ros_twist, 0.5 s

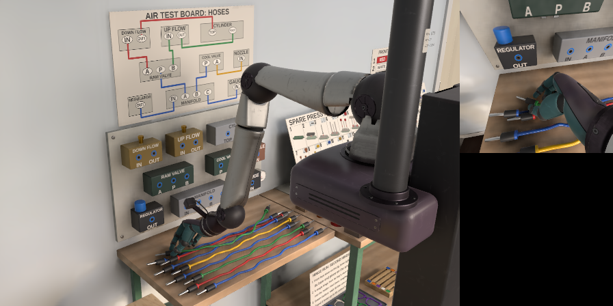R 586 142 867, 27 56 -79, 90 -44 -1, 8, tips 16 30 125, 16 63 125, 7 44 74, -10 40 66, -21 39 59. Base. Camera -405 790 1604, 71 -61 -35, -66 -75 0

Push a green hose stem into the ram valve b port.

twist: {linear: {x: 0.018, y: -0.009, z: 0.001}, angular: {x: 0.00, y: 0.00, z: 0.00}}
gripper: {position: 0.008}
thumb: {thumb_x: 0.001, thumb_y: -0.002, thumb_z: 0.000}
index: {index_x: 0.000, index_y: 0.000, index_z: 0.000}
middle: {middle_x: 0.000, middle_y: 0.000, middle_z: 0.000}
ring: {ring_x: 0.000, ring_y: 0.000, ring_z: 0.000}
little: {little_x: 0.000, little_y: 0.000, little_z: 0.000}
cmd_vel: {linear: {x: 0.000, y: 0.000}, angular: {z: 0.000}}
